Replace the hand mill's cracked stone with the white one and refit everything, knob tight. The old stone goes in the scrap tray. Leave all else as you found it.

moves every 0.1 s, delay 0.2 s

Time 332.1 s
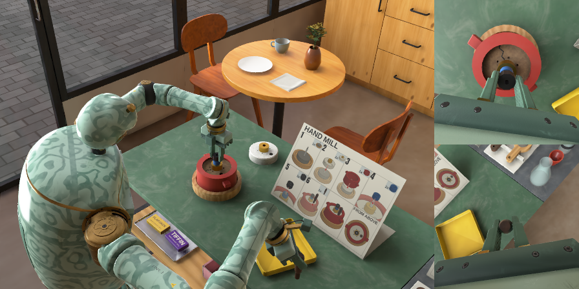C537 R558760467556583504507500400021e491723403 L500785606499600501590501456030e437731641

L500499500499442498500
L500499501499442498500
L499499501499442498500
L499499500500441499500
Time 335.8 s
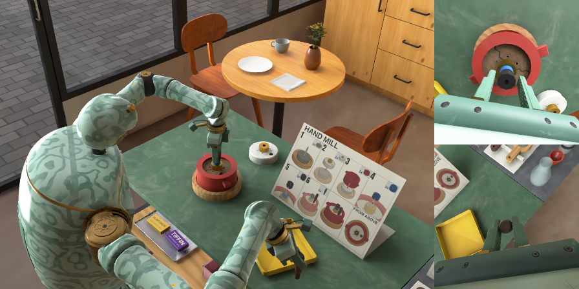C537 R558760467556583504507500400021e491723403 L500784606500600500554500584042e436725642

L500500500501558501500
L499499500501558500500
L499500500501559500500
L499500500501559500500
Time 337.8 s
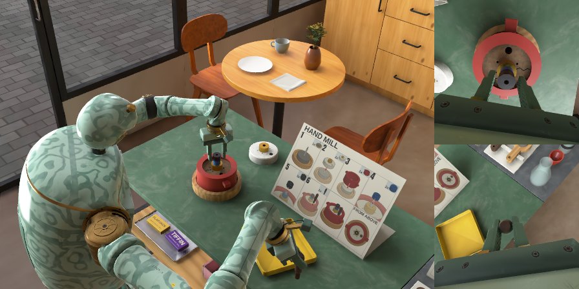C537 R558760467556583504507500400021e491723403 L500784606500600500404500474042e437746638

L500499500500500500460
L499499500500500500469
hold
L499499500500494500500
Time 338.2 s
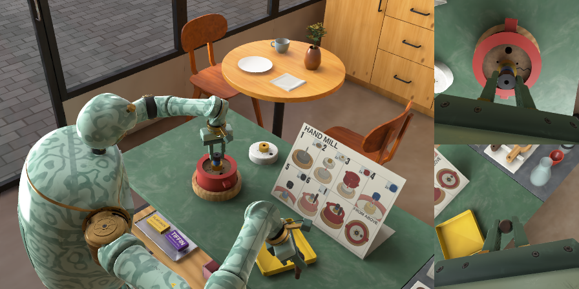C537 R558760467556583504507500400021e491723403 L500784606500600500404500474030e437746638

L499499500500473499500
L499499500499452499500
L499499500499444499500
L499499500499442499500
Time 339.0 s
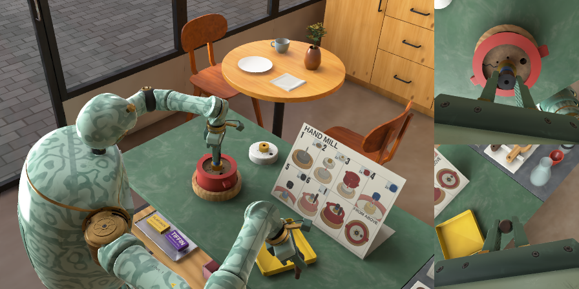C537 R558760467556583504507500400021e491723403 L500784606500600500497500400030e437737641

L500499500499443499500
L500499500499442499500
L500499500499442499500
L500499501499443498500
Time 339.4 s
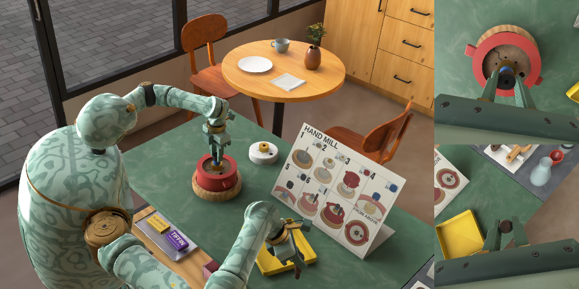C537 R558760467556583504507500400021e491723403 L500784606499600500582501443030e437732641

L500499501499443498500
L500499501499443498500
L500499500500443498500
L500499500500443499500
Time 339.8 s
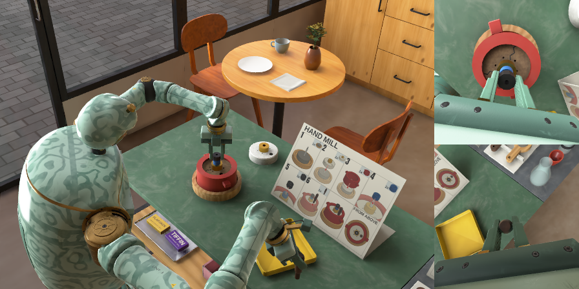C537 R558760467556583504507500400021e491723403 L500784606499600500599501515030e437728641

L499499500499442498500
L499499501500442498500
L499499500500443499500
L499499500500443499500
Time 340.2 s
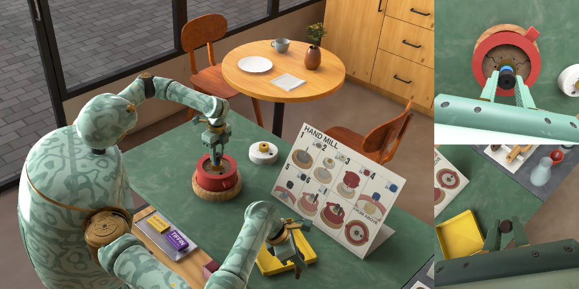C537 R558760467556583504507500400021e491723403 L500784606499600500551500586030e437723641

L499499500499443499500
L499499500499443499500
L499499500499443499500
L499499500499442499500
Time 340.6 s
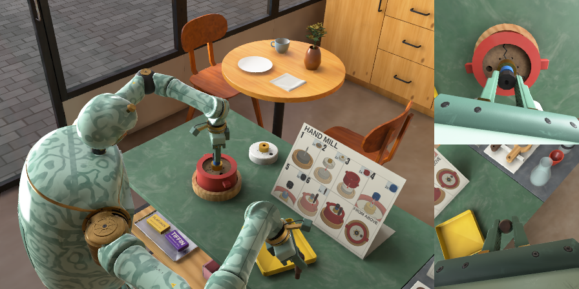C537 R558760467556583504507500400021e491723403 L500784606499600500467500594030e437719641

L500499500499442499500e500487498
L500499500499443498500
L500499500499443498500
L500499500499446498500
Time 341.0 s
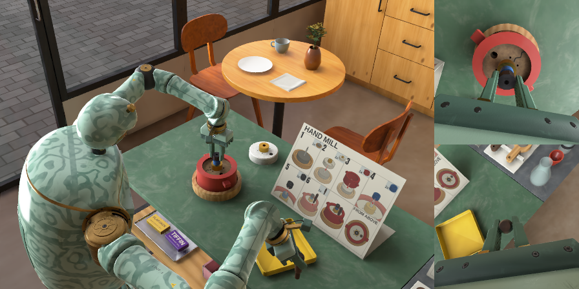C537 R558760467556583504507500400021e491723403 L500784606499600500403499523030e437714640

L500499500499457498500
L500499500499468498500
Re500499500 L500499498499474499500e502476492
L500499497499475500500e509452477
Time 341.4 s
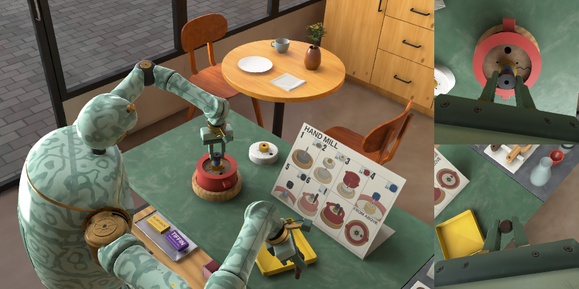C537 R558760467556583504507500400021e491723403 L499784606500600499407500463030e437710639

L500497499500482499500e507458478
L500495499
hold
L500498499
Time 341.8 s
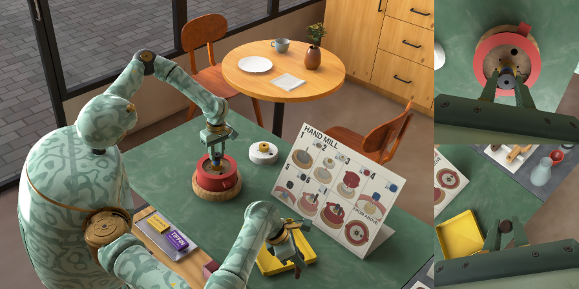C537 R558760467556583504507500400021e491723403 L499783606500600500417500444030e439695632

hold
hold
L500490499
L500481498500501500500
L500478494500508500500
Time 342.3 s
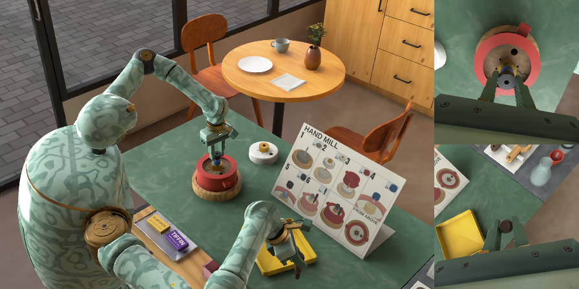C537 R558760467556583504507500400021e491723403 L499782606500600500417500445030e439694632

L499480490500518500500
L499486484501529500500
L500492478501538501500
L500496475501542501500
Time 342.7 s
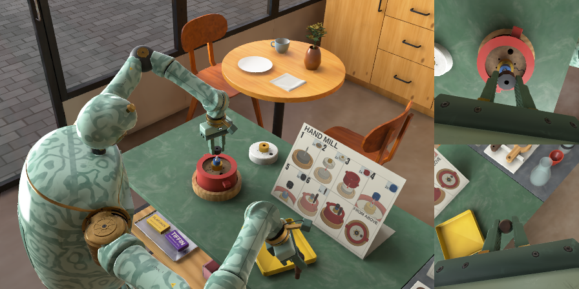C537 R558760467556583504507500400021e491723403 L500774603501600500407501462030e437692631

L500499475501544500500
L500503476500544500500
L500506475500544501500
L500509475501544500500
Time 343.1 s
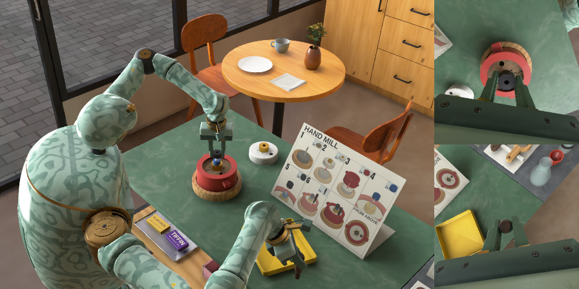C537 R558760467556583504507500400021e491723403 L500773591500600500406500534030e442696630

L500511475501544500500
L500514475500544500500
L500518475500543500500
L500524475501544500500
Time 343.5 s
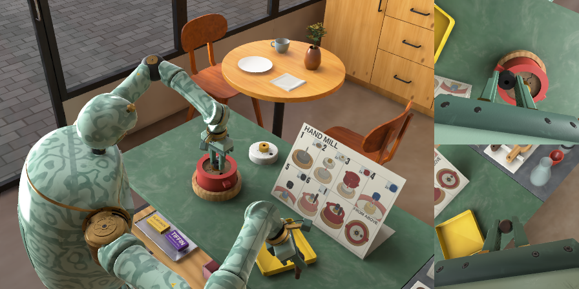C537 R558760467556583504507500400021e491723403 L500778580500600500448500586030e449703628

L500530476501543500500
L501537478501540500500
L501544480500536500500
L500547485500527500500
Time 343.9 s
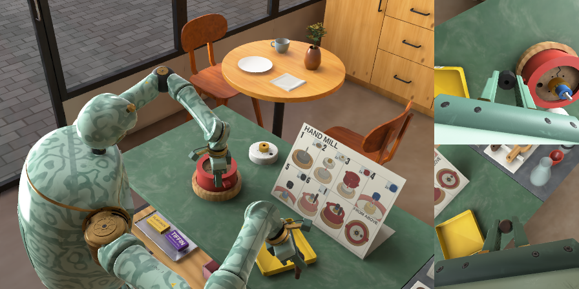C537 R558760467556583504507500400021e491723403 L500791569499600501511500599030e457714624

L500547491500518499500
L500539495500510499500
L500529498500504499500
L499519500
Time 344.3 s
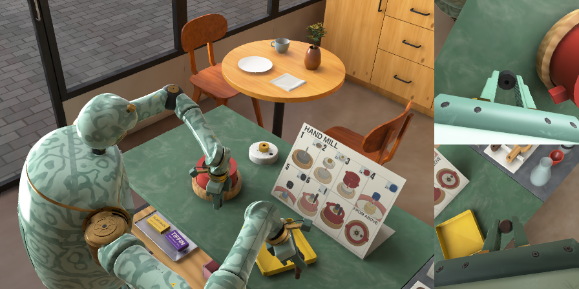C537 R558760467556583504507500400021e491723403 L500809564499600500540500592030e462729620

L499511501
L500505501
hold
hold
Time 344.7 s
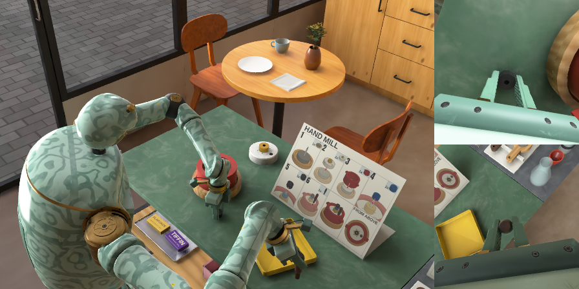C537 R558760467556583504507500400021e491723403 L500817564500600500542500591030e462733620

hold
L499500500500500500520
hold
hold
L500500500
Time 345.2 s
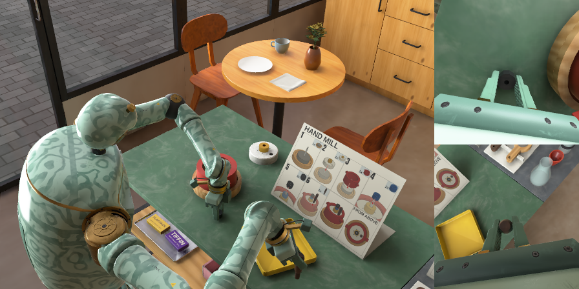C537 R558760467556583504507500400021e491723403 L500817564500600500542500591045e462733620

L500493500
L499480500
L499467501500502499500
L499457503500506499500
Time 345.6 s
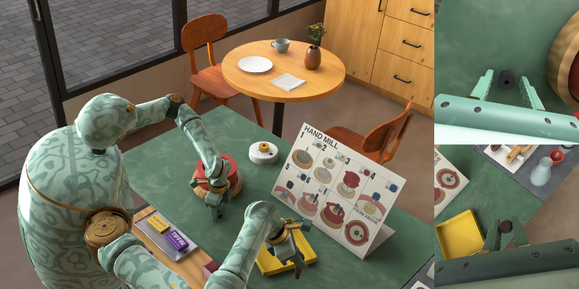C537 R558760467556583504507500400021e491723403 L500815564500600500542500591050e462731620

L499453508501516498500
L499453516503529496500
L499459522504538495500
L499468525505543494500
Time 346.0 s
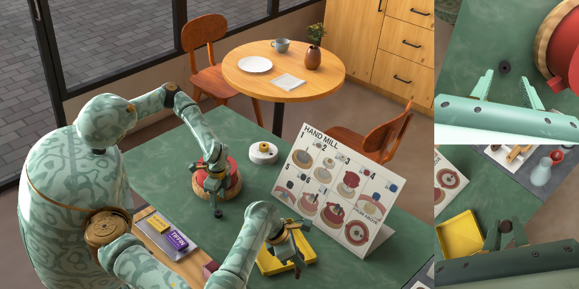C537 R558760467556583504507500400021e491723403 L500796567504600500558498582050e457720626

L499475526507545494500
L500480526508545494500
L500485526509544494500
L499488525511544495500
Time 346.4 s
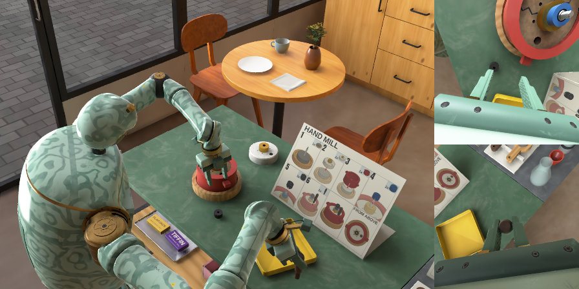C537 R558760467556583504507500400021e491723403 L500782579516599502597484520050e446719635

L499490526512544495500
L500492525513543494500e476506514
L500494526514543494500
L499495526515543495500
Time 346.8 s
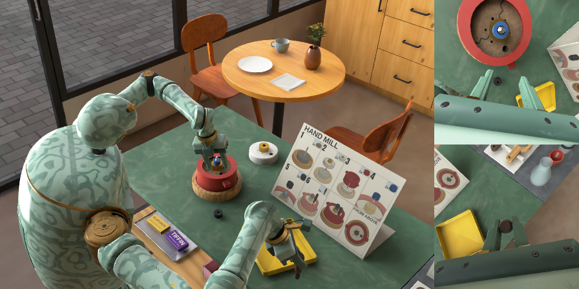C537 R558760467556583504507500400021e491723403 L500778589525597503589478461050e436722642

L499497525517542495500
L499500524518540495500
L499503521516534496500
L499505516512525498500
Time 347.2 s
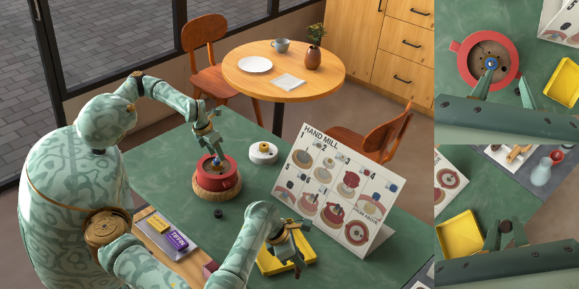C537 R558760467556583504507500400021e491723403 L500776600536593505544487411050e425727647

L500504509507515499500
L500502503503506499500
hold
L499500500500500500500
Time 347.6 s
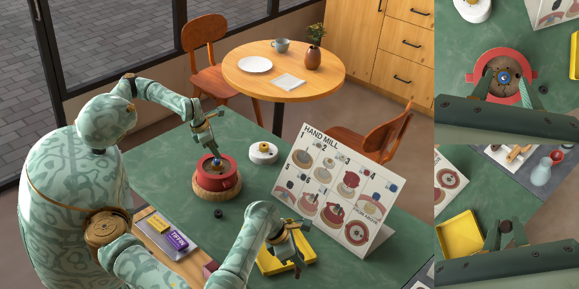C537 R558760467556583504507500400021e491723403 L501778606542591505512500401050e420729648

hold
hold
L499508500
L499516500
L499517500
